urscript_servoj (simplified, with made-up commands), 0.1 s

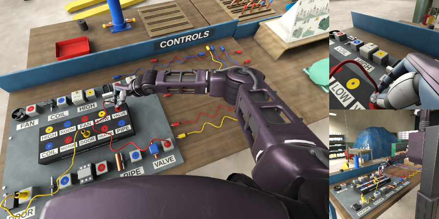R joints 66 13 -98 89 65 -26 55, 419 192 88, -40 47 -79, 77 64 0, 1, tips 16 26 105, 15 43 105, 6 37 55, -8 35 49, -18 34 44. Torso joints 724. Base. Head 0 62. Camera 114 -1 606, 47 0 -88, 0 -100 0
servoj([1.1594, 0.2257, -1.7037, 1.5484, 1.1357, -0.4620, 0.9572])
rq_move(252)
set_thumb([0.016, 0.026, 0.105])
set_index([0.015, 0.043, 0.105])
set_middle([0.006, 0.037, 0.055])
set_ring([-0.008, 0.035, 0.049])
set_little([-0.018, 0.034, 0.044])
set_torso([0.724])
set_base([0.000, 0.000, 0.0000])
set_head([-0.0007, 1.0834])

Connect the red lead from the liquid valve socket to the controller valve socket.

servoj([1.1767, 0.2415, -1.6998, 1.5629, 1.1551, -0.4682, 0.9476])
rq_move(207)
set_thumb([0.013, 0.019, 0.104])
set_index([0.013, 0.060, 0.105])
set_middle([0.006, 0.037, 0.060])
set_ring([-0.008, 0.034, 0.053])
set_little([-0.018, 0.033, 0.049])
set_base([0.000, 0.000, -0.0001])
set_head([0.0018, 1.0819])
